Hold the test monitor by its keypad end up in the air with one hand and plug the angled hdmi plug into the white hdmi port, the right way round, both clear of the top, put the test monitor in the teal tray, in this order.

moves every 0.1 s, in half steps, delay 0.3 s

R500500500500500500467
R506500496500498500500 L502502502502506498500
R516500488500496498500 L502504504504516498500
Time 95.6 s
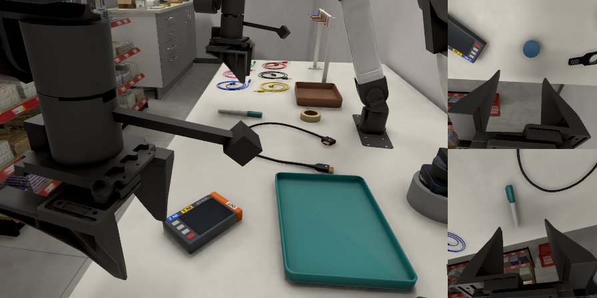C529 R515556444500600500476500403075 L480555299500600500477500403075

R524500482500496498500 L504508504506526496500
R526502478502494498500 L504510506506534494500
R528502476502490498500 L504512510508540492500
R532502474502486496500 L504512512510544494500
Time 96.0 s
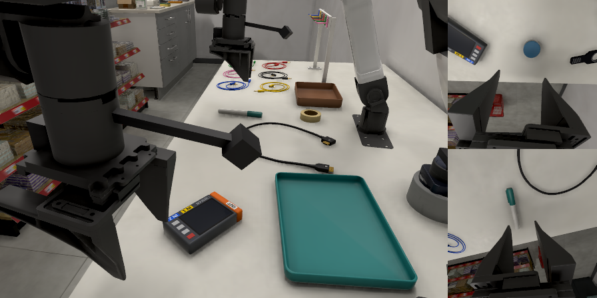C529 R516556443501600500478500402042 L480556300501600502471502404075

R536504470502482494500 L504512514512544494500
R540506468502482492500 L504514514512544494500
R540508468502482494500 L504514512512542494500
R540508468504480494500 L502514514512542496500
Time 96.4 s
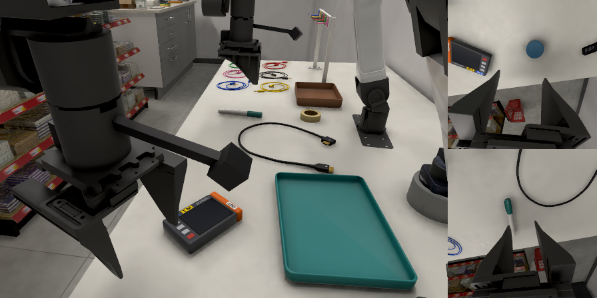C529 R522556438503600501485501401042 L481558301506600506447509415075

R538508468504480494500 L502514514514542496500
R540506468502480492500 L502514516514542496500
R540506468502480492500 L500514516514544496500
R540506470504480494500 L500516518514544498500
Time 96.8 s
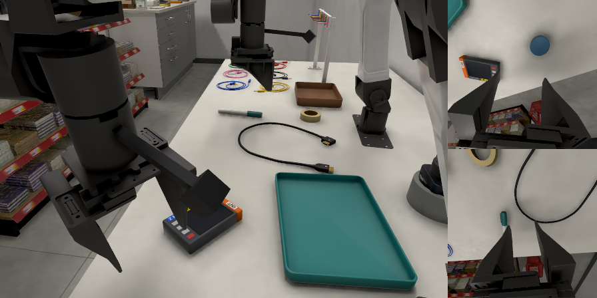C529 R529558432507600503498503400042 L481560304512599511427517434075

R540508470504480494500 L502516518516542498500
R540508470502480494500 L502514520516540498500
R538510470502482494500 L500516522518542498500
R538512470504482494500 L500516522518542498500
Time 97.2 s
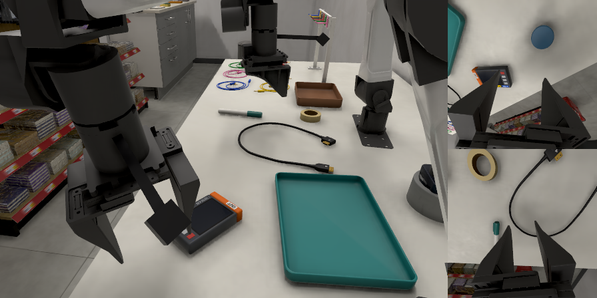C529 R537559426511599506511505401042 L482563307518597516412523459075

R538514470504482494500 L502516522518540500500
R538516468502480492500 L502516522518540500500
R536516470502480492500 L502516524518540500500
R534518470504482494500 L502516526520540500500
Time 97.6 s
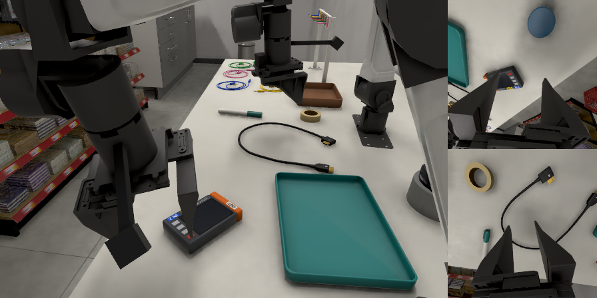C529 R544561420515599509523506403042 L482566311524595521405527487075

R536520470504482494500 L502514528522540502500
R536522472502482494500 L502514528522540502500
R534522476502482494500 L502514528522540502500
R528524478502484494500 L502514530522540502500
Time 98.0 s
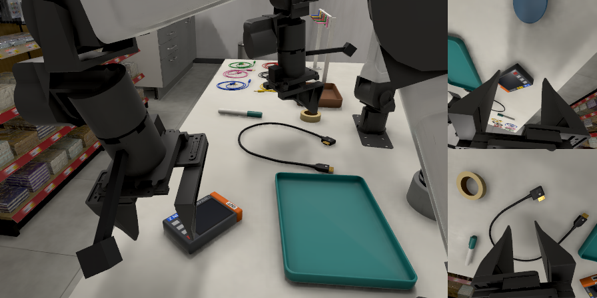C529 R551564414518598513536506407042 L482568315530592526405527516075

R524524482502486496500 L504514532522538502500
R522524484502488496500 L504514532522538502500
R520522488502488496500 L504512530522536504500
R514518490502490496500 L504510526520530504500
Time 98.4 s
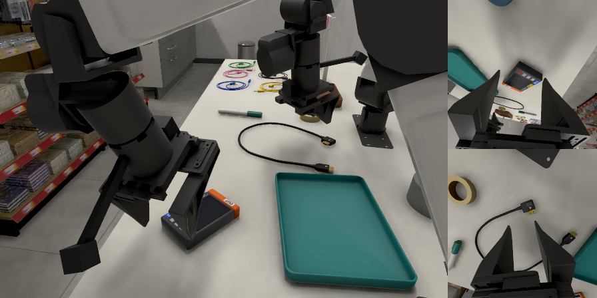C529 R557569410520597516547505412042 L483571321536588530412521543075

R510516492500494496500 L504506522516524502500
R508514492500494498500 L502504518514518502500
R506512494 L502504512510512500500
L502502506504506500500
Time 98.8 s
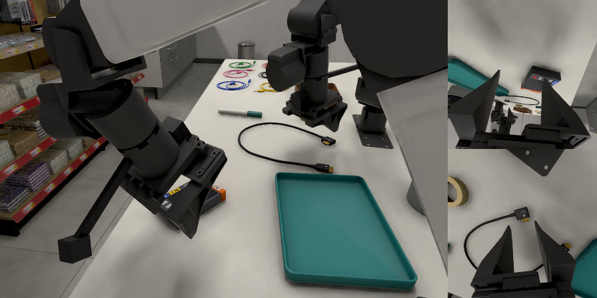C529 R560572408521596519553505416042 L483573326541585533424512563075

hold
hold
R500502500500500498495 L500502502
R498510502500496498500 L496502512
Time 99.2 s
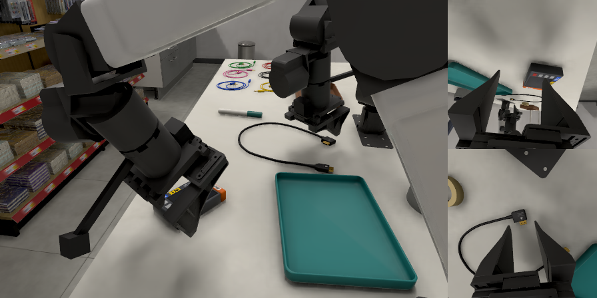C529 R561574407521596519555505417042 L484573328543583535428508569075

R498520506500494498500 L490504524
R498526506502492498500 L486508538498498500500
R498528504502492498500 L484510546
R498526504 L484510546498496500500
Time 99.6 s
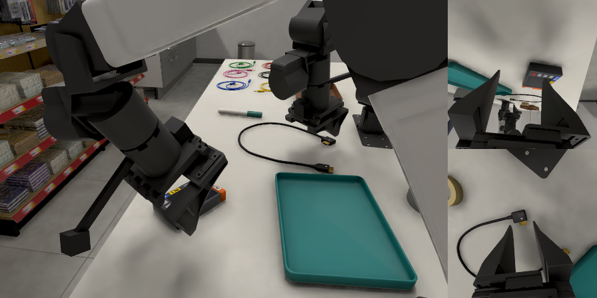C529 R561575407522596520556504417037 L483574329543583535428508569075

R500522504 L484512540
R500518504 L488512530498498500500
R500512502 L492510522
R500508502 L494506512
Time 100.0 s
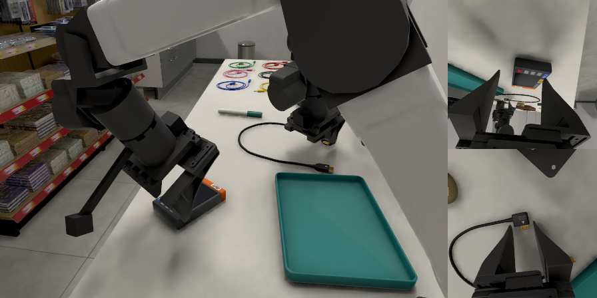C529 R561580408522595521559504420037 L480575337542584534427509568075

L496504506
hold
hold
R500500502500498500487 L500508498502498500500
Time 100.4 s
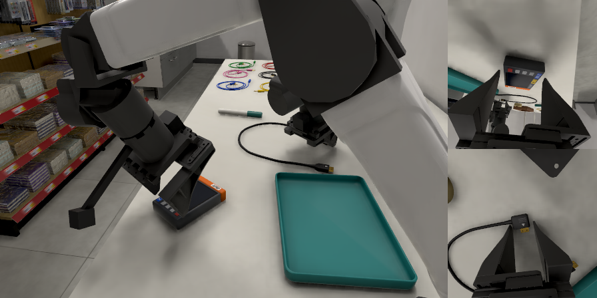C529 R561582408522595521559504420037 L479577341542584534427510568075

L498514498504496498500
R498500502500500500500 L500520500504496496500
L500520502504498496500
L502522502504498496500
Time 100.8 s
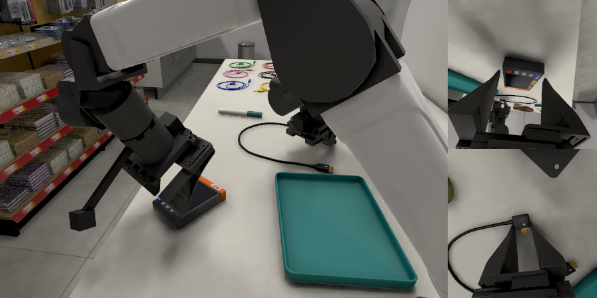C529 R561582408522595521560504420027 L479578341542584535426509567075

L502518502
L502512502502500498500
hold
L500502500
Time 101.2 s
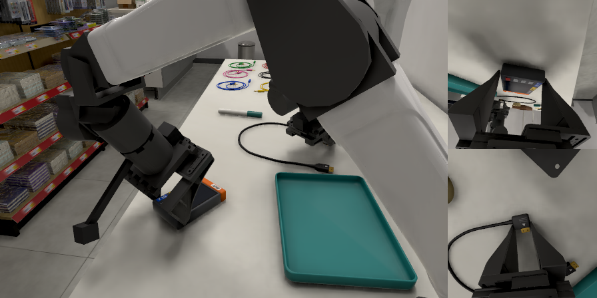C529 R561582408522595521560504420027 L479581341543582537425509566075

hold
R496500502500498500500 L500500502500500500460
R482498508500490498500 L500500502500500500460
R466496516500482498500 L500500500500500500460
R446496524498472498500 L500502500502500500490
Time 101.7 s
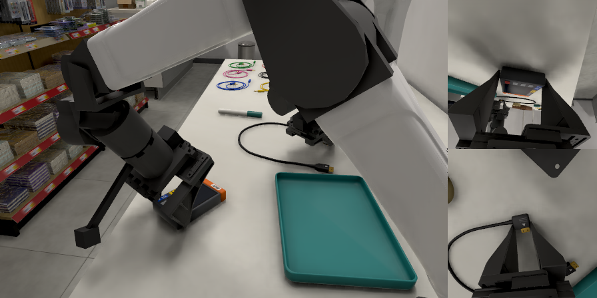C529 R561582408522595521560504420027 L479582341544582538426509566075

R434496528498464498500 L500502500500500498490
R430498532498462496500 L502502500500500498490
R434500530498466496500
R448504524500474498500
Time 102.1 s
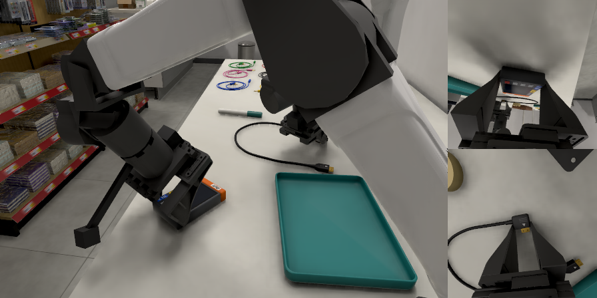C529 R555582411521595523567503426027 L479582341544582538426509566070

R466506518500482498500
R484506510
hold
R496502500500498502500
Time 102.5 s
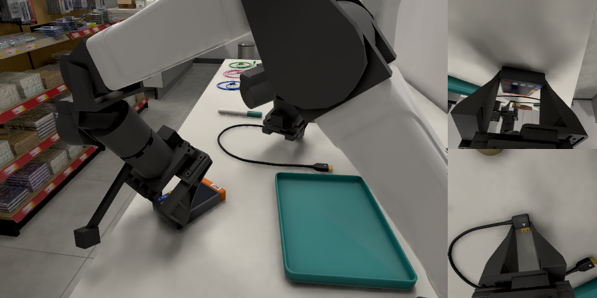C529 R543582416517595526582501443027 L479582341544581538425510566070

hold
R496502502500498502515
hold
hold
R496500500
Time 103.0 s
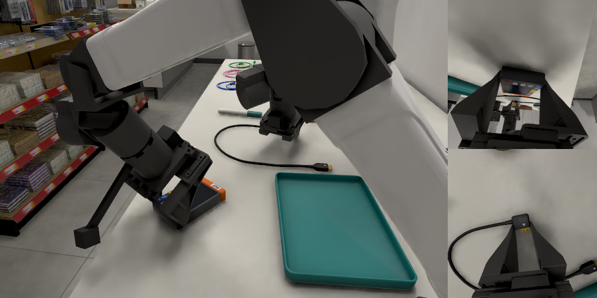C529 R542582417517595526584500445027 L479582341544581538425510566070

R496500500498500502500
R494496500492500506500
R496488498484502510500
R500482500474502516500
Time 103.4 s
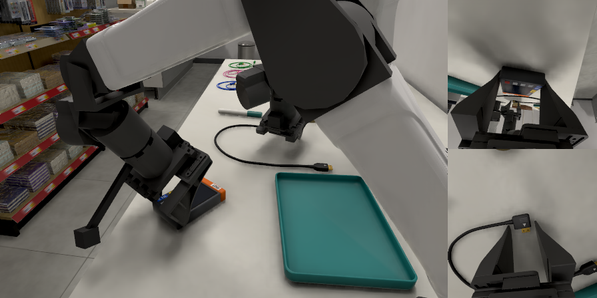C529 R542582417517595526584500446042 L479582341544581538425510566070

R504478502468504520500
R508478506464504522500
R512482508464504522500
R518486512464504522500
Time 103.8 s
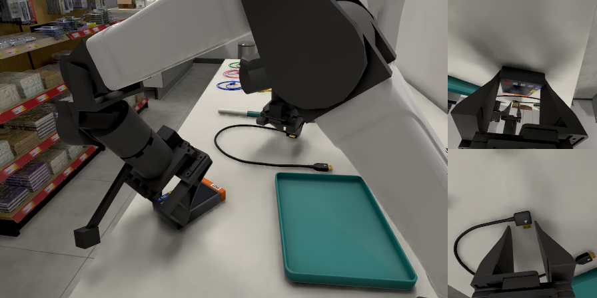C529 R541580417510598514583500445042 L479582341544581538426510566070

R520492514464506522500
R520498514464506522500
R518502514464504522500
R514504512468502520500
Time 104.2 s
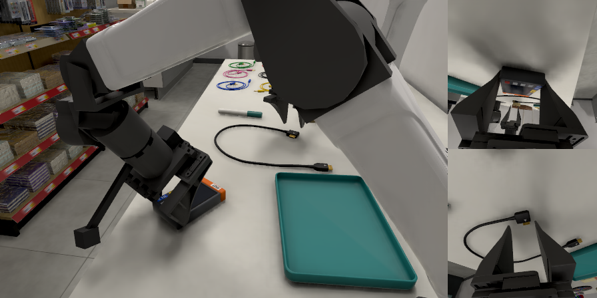C529 R544577419495599491581499442042 L479582341544581538426510566070

R510506510474502516500
R506506506482502510500
hold
hold
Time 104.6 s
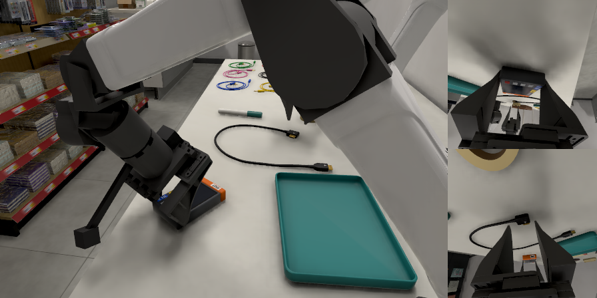C529 R547577421481593469580497440042 L479582341544581538426510566070

hold
R498508498498496502495
R498518496498494502500
R496522496498492500500
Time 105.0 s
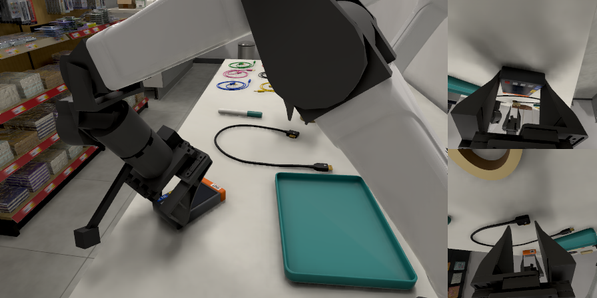C529 R547578422478591465579495439042 L479582341544581538426510566070

R496522498498492500500
R496520494
R498518492
R496512492500498502500
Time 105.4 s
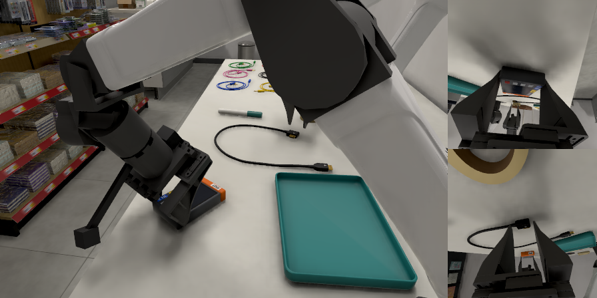C529 R547581422479591463581495442037 L479582341544581538426510566070

R494506490
hold
hold
hold
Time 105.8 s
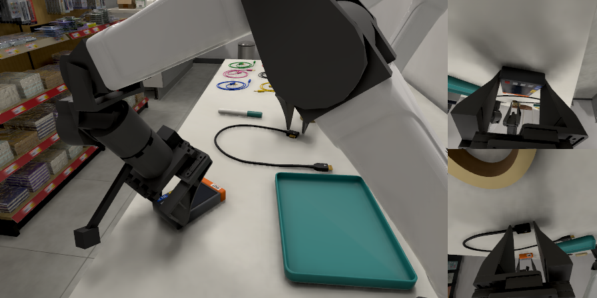C529 R546584420479590462583496444037 L479582341544581538426510566070

R500502502500502498500
R498504502500504498500
hold
hold
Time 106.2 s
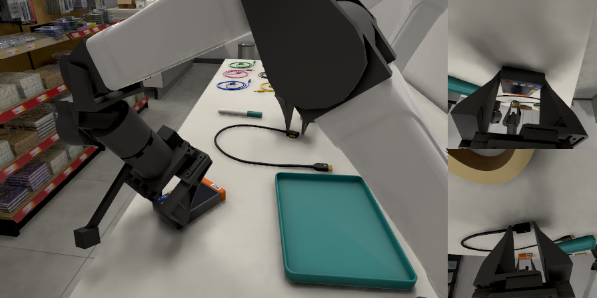C529 R546584420479590462583496444037 L479582341544581538426509566070

hold
hold
R502502500500502500463
hold
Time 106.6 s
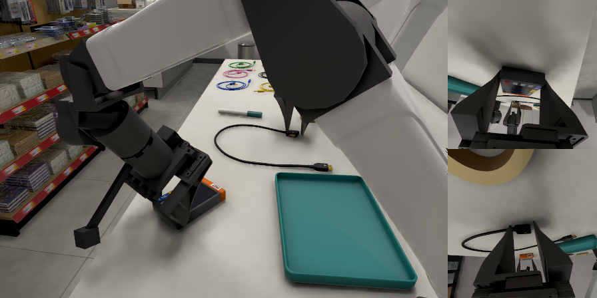C529 R545584420479590462582495443037 L479582341544581538426509566070

hold
hold
hold
hold
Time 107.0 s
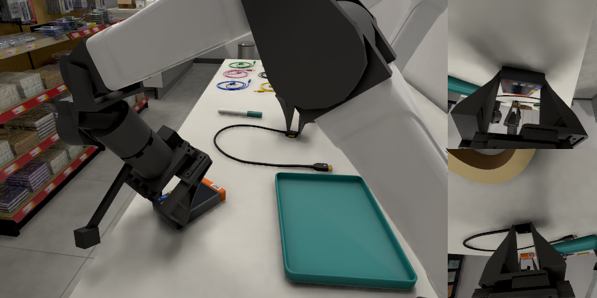C529 R545584420478590463582496443027 L479582341544581538426509566070

R504490498 L510484504500498500500
R502476496 L520466510500494500500
R498460492500496500500 L536450518500488502500
R494448488500492502500 L552444526498484500500
R490446482502488502500 L564446532498480500500
R486448476502486502500 L570452536498478500500
R482452468502486504500 L576456540500478500500
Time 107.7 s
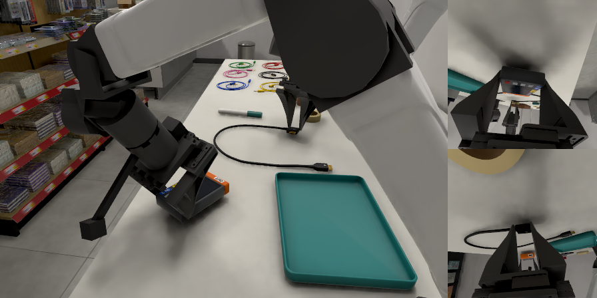C529 R545580419479590462582496444027 L482578342542582539423509563070

R480454464502486504500 L580458542500478498500
R480458460502486504500 L582462542500478498500
R478462458502486504500 L582466542498476500500
R476466456502486502500 L578472540498478500500
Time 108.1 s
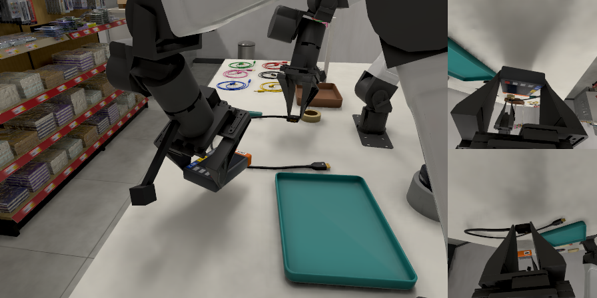C529 R543570415481590461587497451027 L494569348535584542415509553070

R474472454502486502500 L574476538498480500500
R478480456502488504500 L566480534500482500500
R484486460502490504500 L558482530500484500500
R488492468502492502500 L546486524500488502500
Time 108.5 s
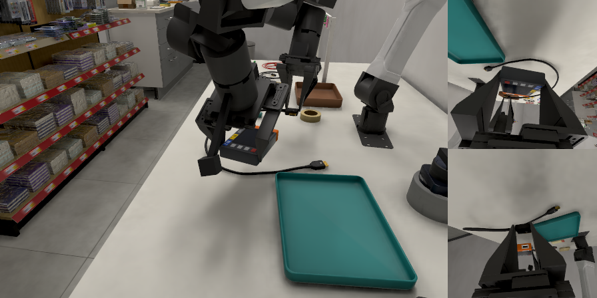C529 R539563407483590461591500459027 L509563356529584545409510539070

R490496474 L536488520502490502500
R492498484500498502500 L520492514
L508494510
hold
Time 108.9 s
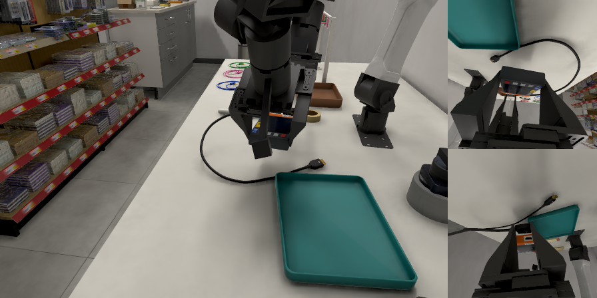C529 R536560400484591461594502466027 L520560361524585546405510530070

hold
R500496492498502502500
R502494484496504504500
R504496482496504506500
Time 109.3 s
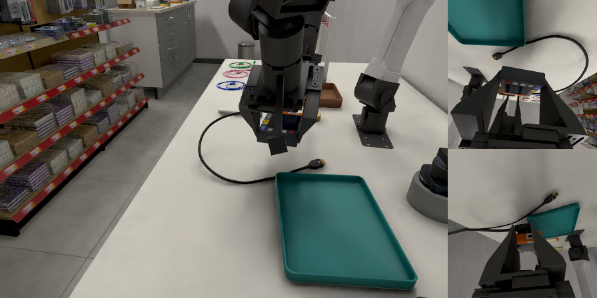C529 R535560398484591461594502467027 L523560362522586547404510527070

R504498486496504506500
hold
hold
hold
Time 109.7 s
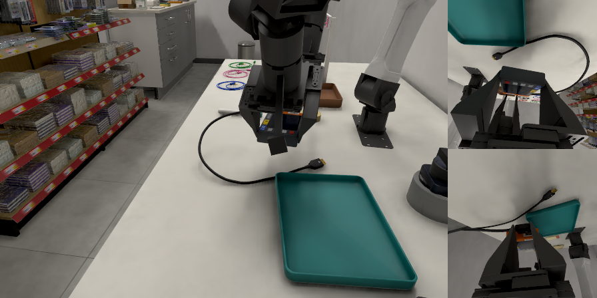C529 R536559395482589459594503465027 L523560362522586547404510527070

hold
R498500498500502500500
hold
R496498496500502500500
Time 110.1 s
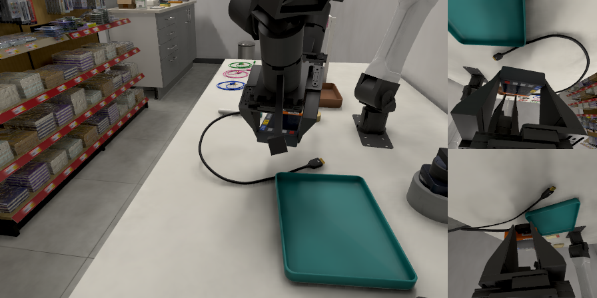C529 R536559395481589459593504464027 L523560362522586547404510527070

R494498494 L498494508
R490496484496500504500 L498492518508500500500
R486492476490498506500 L498488526514502500500
R484492476 L498486528
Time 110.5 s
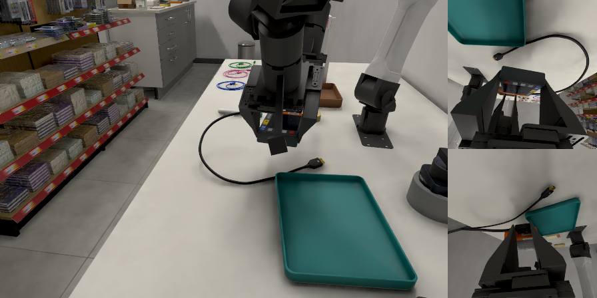C529 R536559394481589459593503463027 L523560362522586547404510527070

hold
hold
L496488530516502500500
hold
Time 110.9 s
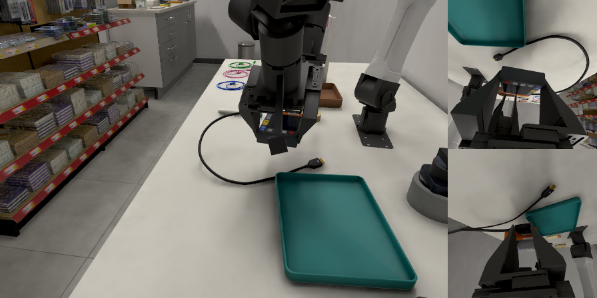C529 R536559394481589459593503463027 L523560361522586546404510527070

hold
R474484466482494510500 L496482546522504500500
R464476450474490514500 L496476562530506500500
R458468436466488518500 L498468576538508500500
R454460424460486524500 L500462588544510500500
R448452410454482528500 L502454600552512500500
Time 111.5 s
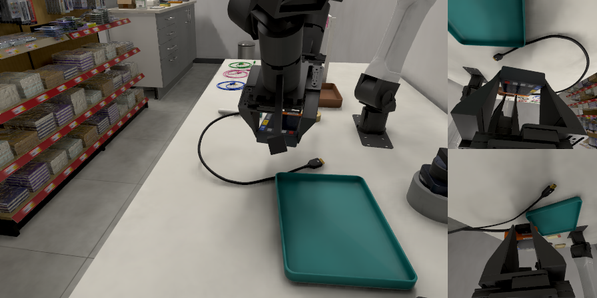C529 R535559393481589459593503463027 L523559362523586547404510527070

R440444398448480532500 L502446610558514500500
R434434384442476536500 L502438622566516500500
R428424374436474540500 L502430636572518500500
R422412362430470544500 L502420648578522500500
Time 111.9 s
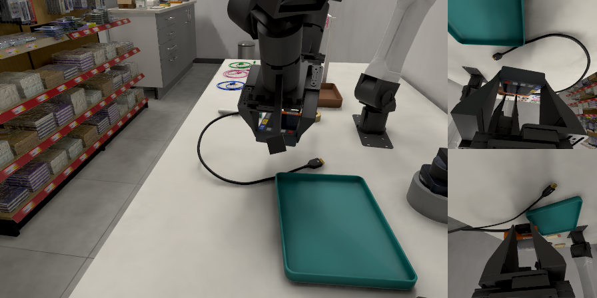C529 R535559393481588458593503464027 L524559363523585548405510528070

R418406356426468546500 L504412656584524500500
R418404354424468546500 L504410656
R418404356
L502412656
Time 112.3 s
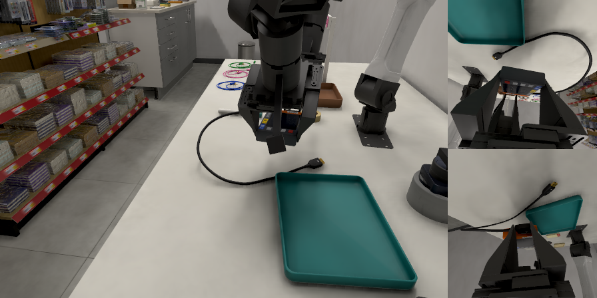C529 R535558391480588456594503465027 L524559363524584549405510529070

hold
R418408360426468546500 L502416652
R426424376436472540500 L500430636574518500500
R436442396446478534500 L498444614560514500500
R448456418458484526500 L496458592548510500500
R460470440468488520500 L494470568536506502500
